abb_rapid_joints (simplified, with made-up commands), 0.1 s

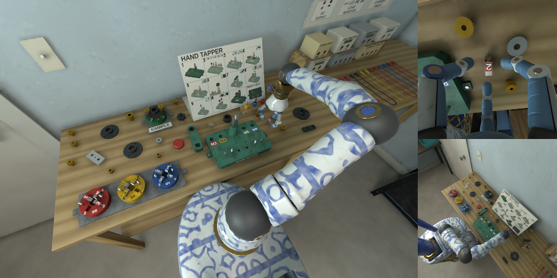R joints 87 61 70 92 -61 72 124, 419 -359 38, 0 -1 -100, -62 -78 0, 49, tips 0 -33 147, 28 16 146, -29 16 147. Torso joints 522. Base. Head -22 55. Camera 7 124 675, 53 -21 -82, -37 -93 0
MoveAbsJ [87.3,61.2,70.5,92.3,-60.7,71.5,123.9], v10, fine, tool0;
g_MoveTo 49.2;
Set_thumb [0.0,-32.5,146.8];
Set_index [28.3,16.0,146.5];
Set_middle [-28.5,16.1,146.7];
Set_torso [521.6];
Set_base [0.0,0.0,0.0];
Set_head [-21.9,55.0];

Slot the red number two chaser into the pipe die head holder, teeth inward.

MoveAbsJ [87.1,61.9,69.7,92.7,-61.6,70.5,124.4], v80, fine, tool0;
g_MoveTo 49.0;
Set_thumb [0.0,-32.3,146.0];
Set_index [27.6,16.7,146.4];
Set_middle [-28.4,16.7,145.9];
Set_base [0.0,-0.1,0.0];
